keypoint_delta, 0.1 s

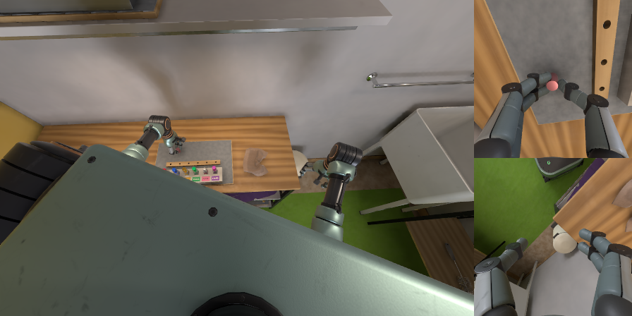R 342 702 234, 0 100 0, -76 0 65, 80, tips 0 -49 146, 12 48 146, -12 48 146. L -338 822 449, 0 100 0, -20 0 -98, 9, tips 0 15 145, 12 -11 147, -12 -12 146. Base. Head 22 64. Camera 865, 0 90 43, 100 0 0

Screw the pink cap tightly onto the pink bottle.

R500500500503500497496500503t500500500i500500500m500500500 L500489501502499509498499491t500490497i500508497m500506498 B500500500 E500500
